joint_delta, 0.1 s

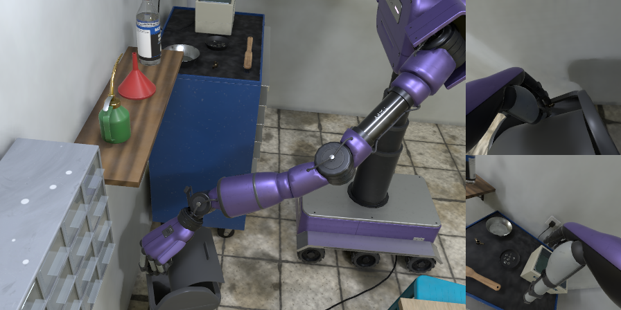R joints 106 36 -70 106 71 -100 65, 760 -195 1225, 0 0 -100, 100 0 0, 168, tips 26 -19 216, 37 182 218, 7 183 219, -22 184 213, -49 181 180. L joints 47 33 -54 41 21 -37 61, 929 691 438, 5 3 -100, -83 -55 -6, 5, tips 26 -64 217, 42 -97 219, 11 -94 219, -17 -75 98, -39 -73 89. Torso joints 408. Camera 663 1756 1858, 2 -78 -63, -100 -7 6

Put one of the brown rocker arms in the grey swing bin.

R500500500501499500501500t500500500m500500500r500500500 L494503502506506498497495t502491498i499506498m500504498r500500499l501501500
